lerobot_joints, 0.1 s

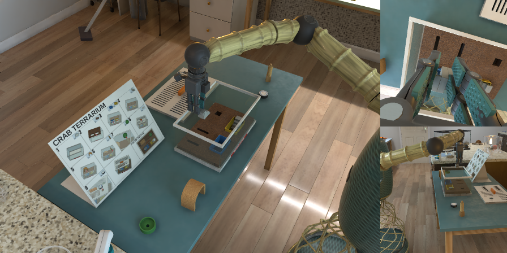R joints 107 22 85 86 105 93 66, 790 28 224, 1 0 -100, -5 -100 0, 21. Torso joints 490. Base. Camera 304 890 1102, 36 -61 -71, -86 -51 0
{"j1.pos": 107.2, "j2.pos": 22.1, "j3.pos": 85.3, "j4.pos": 86.1, "j5.pos": 105.2, "j6.pos": 93.0, "j7.pos": 66.5, "grip.pos": 19, "t1.pos": 489.8, "forward.pos": 0.0, "left.pos": 0.0, "turn_left.pos": 0.0}

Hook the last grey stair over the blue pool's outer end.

{"j1.pos": 105.6, "j2.pos": 23.7, "j3.pos": 85.1, "j4.pos": 92.7, "j5.pos": 104.5, "j6.pos": 91.0, "j7.pos": 70.8, "grip.pos": 16, "t1.pos": 490.0, "forward.pos": 0.0, "left.pos": 0.0, "turn_left.pos": 0.0}
